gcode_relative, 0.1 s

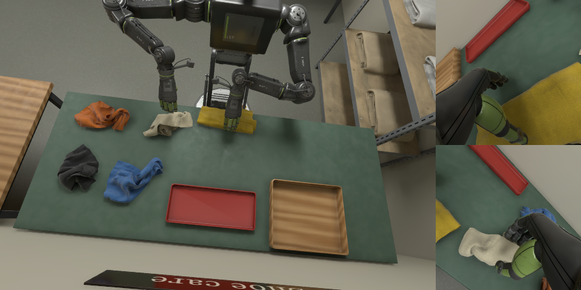R 406 -272 139, -2 0 -100, 99 17 -2, 47, tips 15 16 124, 21 78 125, 4 78 125, -13 78 122, -27 80 109. L 412 -12 70, -1 0 -100, -100 4 1, 96, tips 15 12 123, 21 -106 124, 4 -106 125, -13 -106 122, -28 -104 102. Base. Camera 899 -91 1005, -34 4 -94, -9 99 8

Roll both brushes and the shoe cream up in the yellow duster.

T1 G91 G1 X0.0 Y0.0 Z0.0 A0.0 B0.0 C0.0 S47.5
T2 G91 G1 X-1.2 Y-0.1 Z-4.4
